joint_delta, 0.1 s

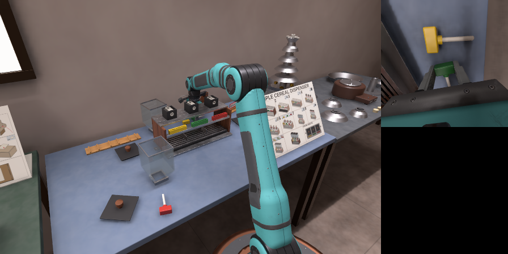R joints 27 26 87 0 67 77, 795 -377 15, 0 0 -100, 97 -24 0, 43. Base. Camera -47 526 668, 60 -62 -50, -72 -69 -1

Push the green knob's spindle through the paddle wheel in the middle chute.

R501495498500503499490 B500500500
